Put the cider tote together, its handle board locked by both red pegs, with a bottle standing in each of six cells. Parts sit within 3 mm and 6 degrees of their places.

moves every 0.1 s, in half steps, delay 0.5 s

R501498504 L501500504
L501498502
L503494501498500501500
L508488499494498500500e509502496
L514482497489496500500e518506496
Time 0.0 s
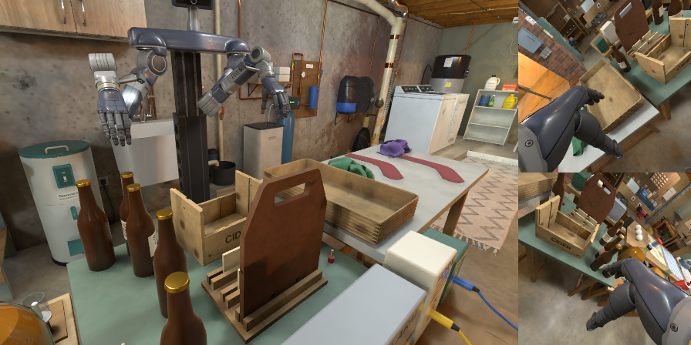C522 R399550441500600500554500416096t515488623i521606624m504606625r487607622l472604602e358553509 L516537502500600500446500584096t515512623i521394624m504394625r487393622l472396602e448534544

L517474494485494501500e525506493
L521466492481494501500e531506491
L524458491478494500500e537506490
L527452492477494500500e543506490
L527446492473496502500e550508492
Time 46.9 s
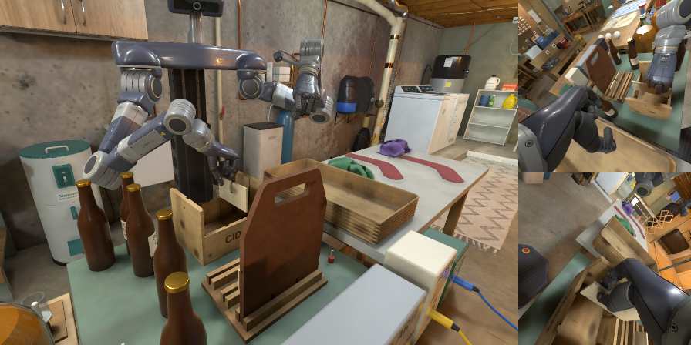C522 R479578425508600498574495567001t516537624i523553626m506553625r490543555l478542551e395569418 L531533443483599501505499600026t516481607i516424608m506457574r490459566l478461559e568534520

R496508501
R497506503
R496504506
R496502506
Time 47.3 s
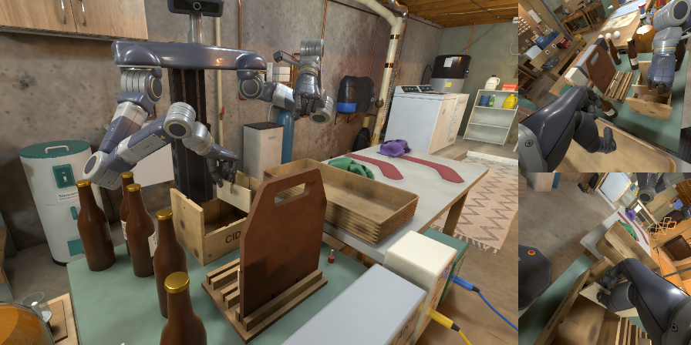C522 R478579425508600501571494570001t516537624i524552625m507553625r490543555l478542551e395569418 L530533443483599501505499600026t516481607i516424608m506457574r490459566l478461559e568534520

R497502503503500501500
R498504501503500503500
R499506498503500503500
R501508497505498502500
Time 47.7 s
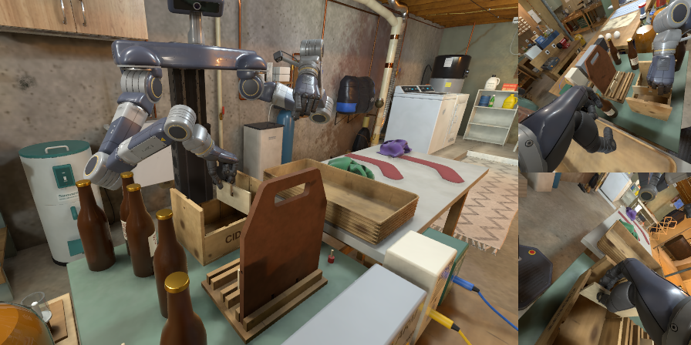C522 R478580425508600501571494570001t516537624i524552625m507553625r490543555l478542551e394570419 L530533443483599501505499600026t516481607i516424608m506457574r490459566l478461559e568534520

R500510500503498503500e502494493
R501508497501500504500
R499504498
R500502500
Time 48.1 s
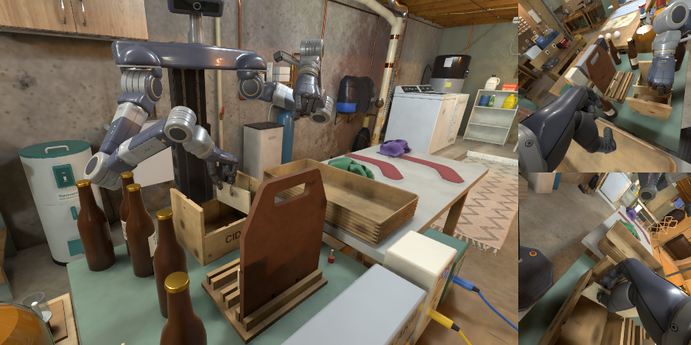C522 R478581425507600503571493570001t515537624i524552625m507553625r490543555l478542551e395570419 L531533443483599501505499600026t516481607i516424608m506457574r490459566l478461559e568534520

hold
hold
hold
R498494501
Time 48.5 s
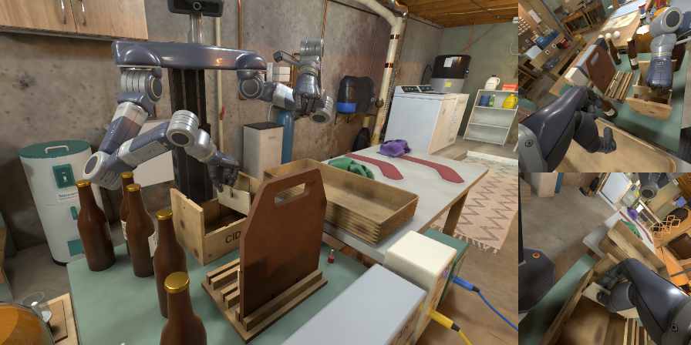C522 R478583425505600505571493570001t516537624i524553625m507553625r490543555l478542551e395569418 L530533443483599501505499600026t516481607i516424608m506457574r490459566l478461559e568534520

R498490501502502499500
R499490503501504502500
R499494503501504502500
R499496503501504502500
R499496503501504504500i497491496
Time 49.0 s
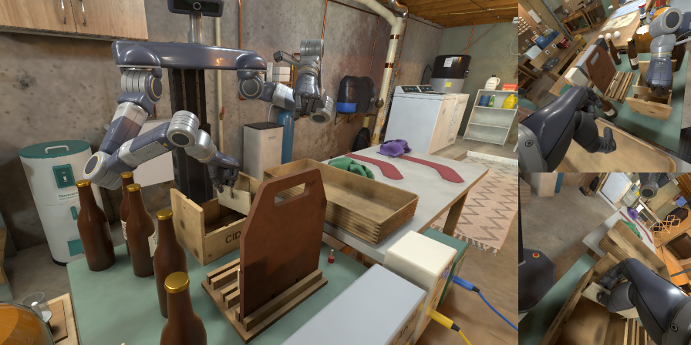C522 R478583424505600505571493570001t516537624i524553625m507553625r490543555l478542551e395569418 L530533443483599501505499600026t516481607i516424608m506457574r490459566l478461559e568534520

R499496503501504504500
R499498503501504502500
hold
R496498501500502500500
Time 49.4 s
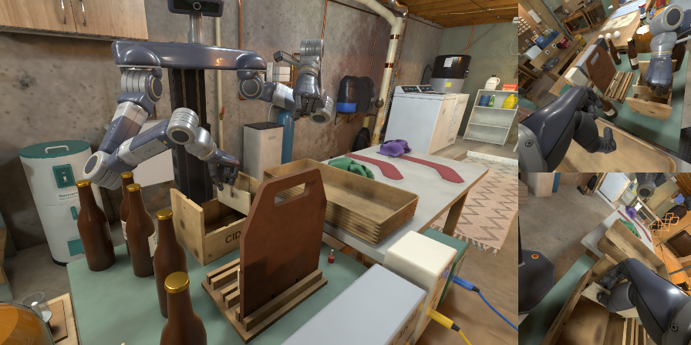C522 R479581425504600505573494568001t516537624i524552625m507553625r490543555l478542551e395569418 L531533443483599501505499600026t516481607i516424608m506457574r490459566l478461559e568534520

hold
hold
R499500503
hold
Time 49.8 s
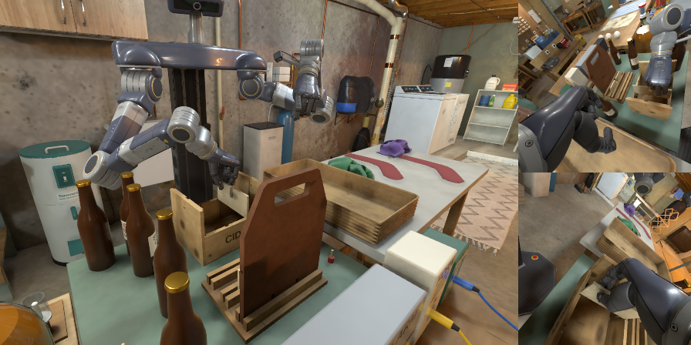C522 R479581425502600506575495566001t516537624i523553625m507553625r490543555l478542551e396569417 L531533443483599501505499600026t516481607i516424608m506457574r490459566l478461559e568534520

hold
hold
R498504501
R498510501500498500500
R498514501
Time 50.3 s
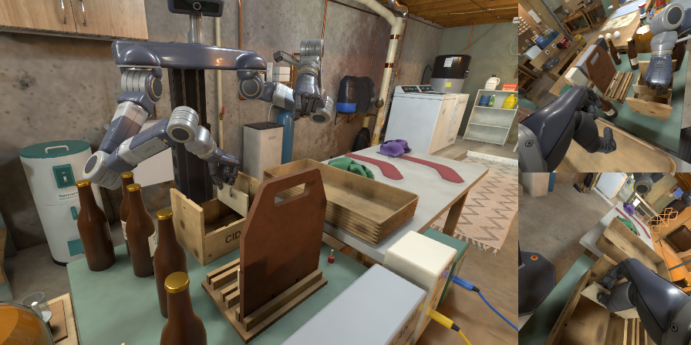C522 R478581425502600506575494566001t516537624i523553625m507553625r490543555l478542551e395569418 L531533443483599501505499600026t516481607i516424608m506457574r490459566l478461559e568534520

R498512501497498499500
R498506501497498499500
hold
hold
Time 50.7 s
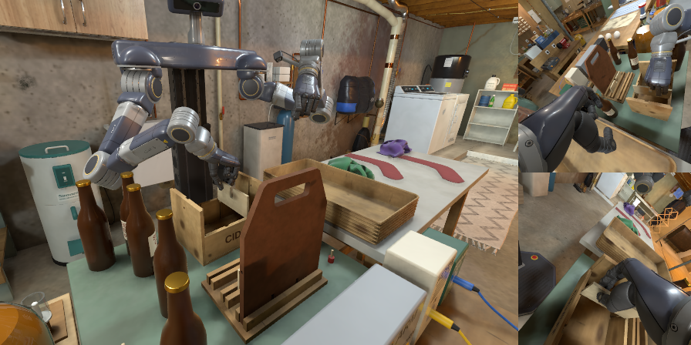C522 R478582425502600506575495566001t515537624i523553625m507553625r490543555l478542551e395569418 L531533443483599501505499600026t516481607i516424608m506457574r490459566l478461559e568534520

hold
hold
R497516503499500498500i499491497m499491495
R497534503
R498546501499498498500
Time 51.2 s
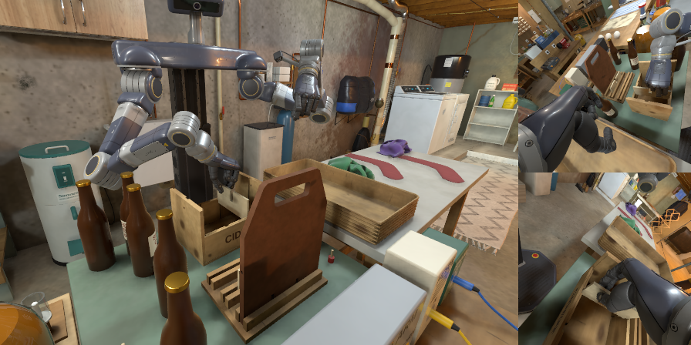C522 R478584425502600505574495567001t515537624i523553625m507553625r490543555l478542551e395570419 L531533443483599501505499600026t516481607i516424608m506457574r490459566l478461559e568534520

R498550501
R499548503
R498542501e493508515
R498524501
hold
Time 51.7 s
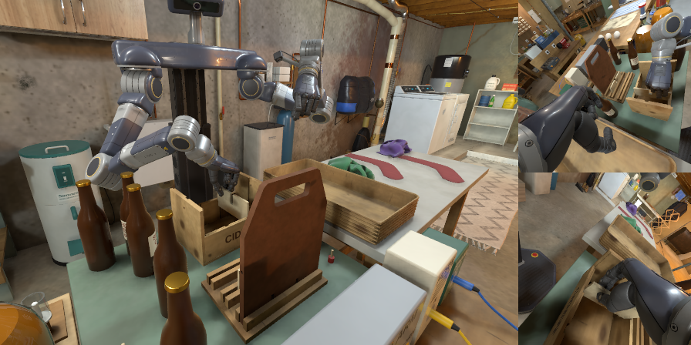C522 R478589425503600505574494567001t516537624i524553626m507553625r490543555l478542551e394573423 L531533443483599501505499600026t516481607i516424608m506457574r490459566l478461559e568534520

hold
hold
R498500501t501509497i499496499m499495498
Rt499500500i500499500m500499500
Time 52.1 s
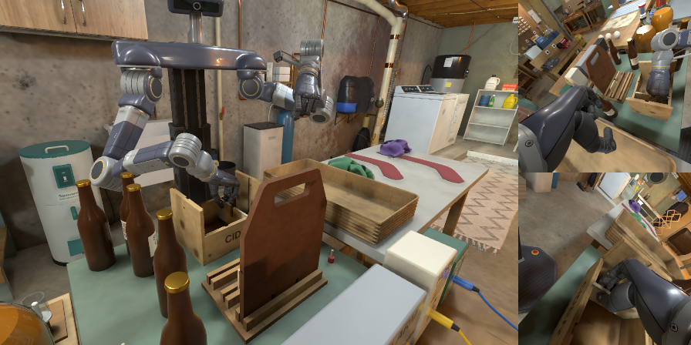C522 R478599425503600505573494568001t516537624i525553626m507553625r490543555l478542551e393575427 L531533443483599501505499600026t516481607i516424608m506457574r490459566l478461559e568534520

Rt500498500i500501500m500501500
R498502501t500498500i500503500m500503500
Rt500497499i500506500m500504499
Rt500493500i500511500m500510500r500499502l500499501
Rt500494500r500496504l501497503
Rt499497501i499506500r500499505l501498505
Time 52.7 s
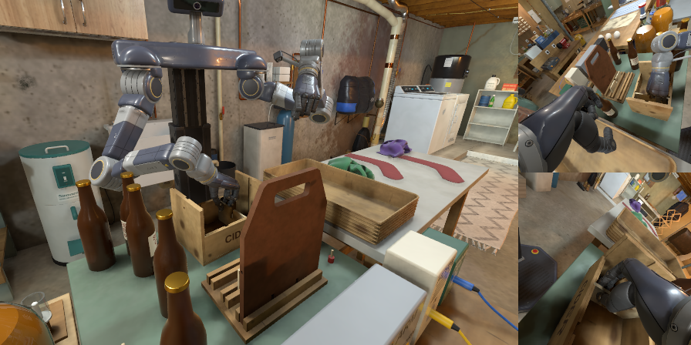C522 R478599425504600505573494568003t516535624i525553626m507553625r490543555l478542551e392575427 L530533443483599501505499600026t516481607i516424608m506457574r490459566l478461559e568534520

Rm499502500r500499503
Rr500500506l500500502 Lt500502504i500497506m500500505
Rl500501503 Lt502510512i501488514m499498521
Rr500499505 Lt502520516i503477516m499477542
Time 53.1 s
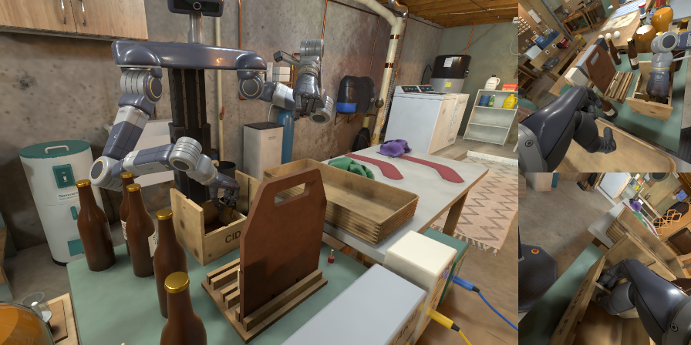C522 R478600425503600505573494568015t516531624i525561626m507560625r490543556l478541551e392575427 L531533443483599501505499600026t516481607i516424608m506457574r490459566l478461559e568534520

Rl500500503 Lt497525512i505475510m500445545
Lt498520505i505487503m501446530
Li504496501m501458510
Lt500504500i503498500m501481500
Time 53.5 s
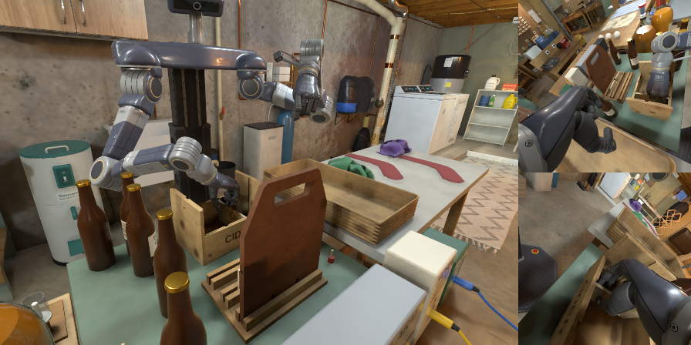C522 R478600425503600505573494568020t515529625i524565626m506564625r490540564l478539556e392575427 L531533443483599501505499600030t517484611i516420615m506458580r490459566l478461559e568534520

Lt499503499
Lt499502500
hold
hold
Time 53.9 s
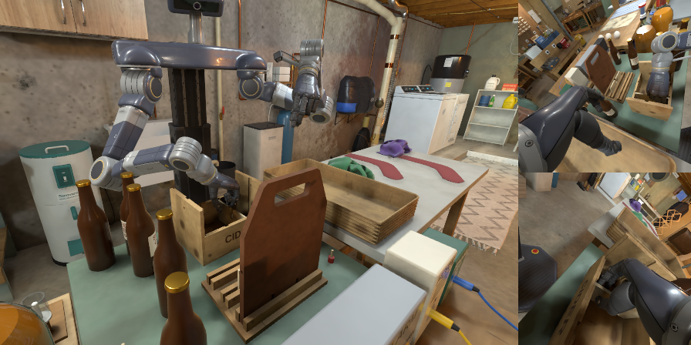C522 R478600425503600505573494568020t515529625i524565626m506564625r490540566l478539559e392575427 L531533443483599501505499600092t515508623i521397625m506406626r490459566l478461559e568534520

hold
R499472503 L493508486500496500500t500491501i500504501m500505500e502496493
R496442501 L487518466499492498500t500483501i500512501m500512500
R488422492500504500500 L481528449500488496500t500484501i500512501m500512500
R478416482501508502500 L477534438500484496500t500487500i501511500m500512500
R459424466503514503500 L477538434501482497500t500486500i501510500m500512500
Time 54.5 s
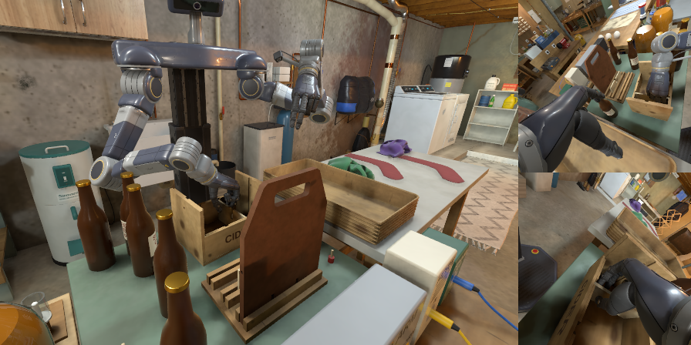C522 R478600425503600505573494568020t515529625i524565626m506564625r490540566l478539559e392575427 L531533443483599501505499600096t515512623i523394624m506394625r490459566l478461559e568534520

R444434453503520503500 L477538434500482496500t500485500i500511500m500512500
R435442445503522503500e462474489 L475538433500482496500t500485500i500511500m500512500
R432448444505522502500e449462485 L475536433500482496500t500489500i500511500m500512500
R434448444506524504500e441452479 L477538434500482496500t500491500i500512500m500512500
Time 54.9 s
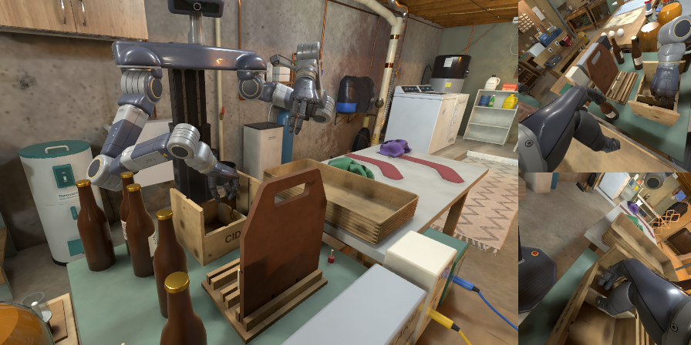C522 R477586423503600504575494566020t515529625i524565626m506564625r490540566l478539559e393571420 L528538434485599501498499600076t515496624i523406626m506405625r490459566l478461559e567534512

R434448444504524505500e437442479 L477538434500484496500t500499500i500512500m500512500
R436448443503522503500e441442484 L477538434500484496500t500498500i500506500m500505500
R437448445503522503500e441438490 L477536434500482496500t500501500
R435448445506524504500e448440494 L477536434500482496500t500496499i500502499m500501499r500500499
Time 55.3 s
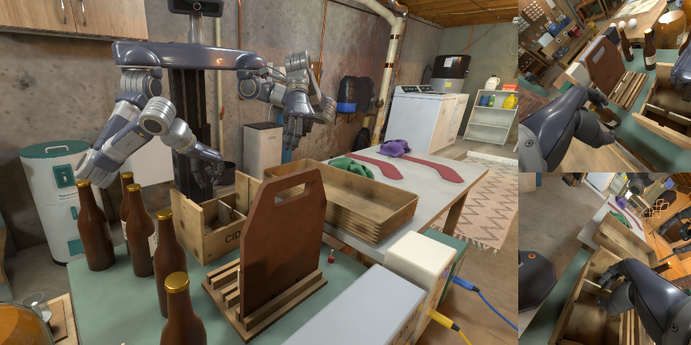C522 R465572413502600507584495554020t515529625i524565626m506564625r490540566l478539559e384564417 L523547418487599500484498599045t515480624i524419626m506420625r490459566l478461559e564533500

R434448444506524504500e447434496 L477538434500482496500t500498500i500503500m500502500r500501500
R437448445503522503500e456438497 L479538433500482496500t500498500i500503500
R437448445503522503500e461436500 L479538433500482496500t501495499i499504499m500503499r500500498l500499498
R437448445504524505500e465434503 L480538435500484496500t500499500i500501500m500501500r500499500l501500500
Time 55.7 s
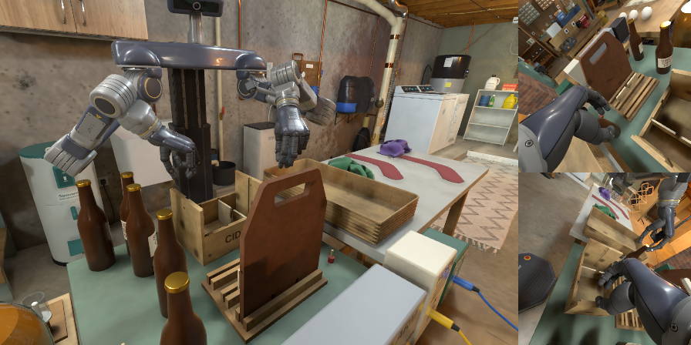C522 R449559398501599510593495536020t515529625i524565626m506564625r490540566l478539559e371552414 L518557401491600500469497595029t515475624i524431626m506431625r490459566l478461559e558532486

R435448445504524505500e475442501 L478538436500484496500i500499500r500500501
R437448447503522503500e483450500 L478538436500482496500t500502501l500500501
R443452451503520503500e483438500 L479538433499482496500i500499500
R453460460501518504500e487446500 L481538432499482496500
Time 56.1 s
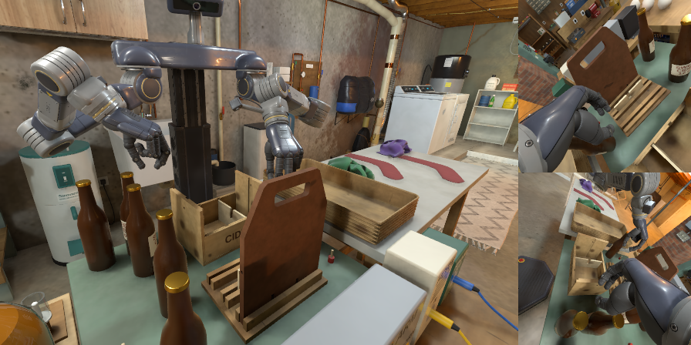C522 R436549387501599513598496521020t515529625i524565626m506564625r490540566l478539559e360538414 L514564387493600501458497591025t515473624i524434626m506433625r490460566l478461559e548532473

R466470472501512502500e494462500 L481542439500484496500
R482484487501506502500e499482498 L485550454500488496500
L491554469499492498500
L497550486
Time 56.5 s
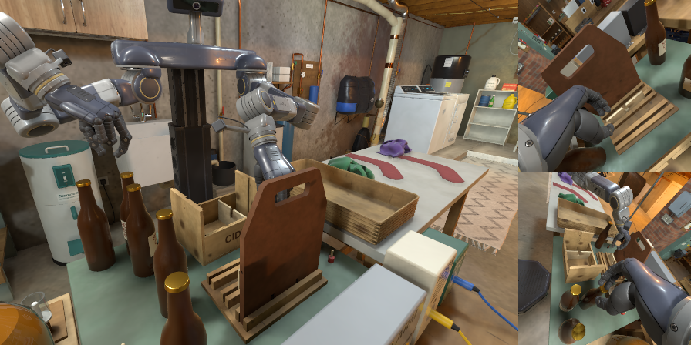C522 R422538374501599516600498503020t515529625i524565626m506564625r490540566l478539559e355525415 L509573372497600501447497585023t515472624i524434625m506434625r490460566l479461559e534531461

L499538498498498501500
L501520504
hold
hold
